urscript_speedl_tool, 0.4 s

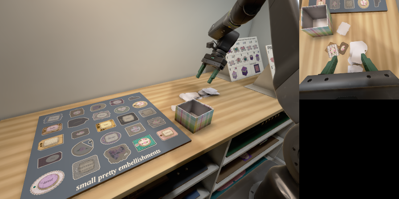R 282 278 716, -47 86 -22, -50 -4 87, 68. Base. Camera 403, -1 49 87, 100 1 0

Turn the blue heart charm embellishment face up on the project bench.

speedl(in_tool([-0.266, 0.040, -0.037, -0.01, 0.18, -0.01]), a=5)
rq_move(97)
set_base([0.000, 0.000, 0.000])
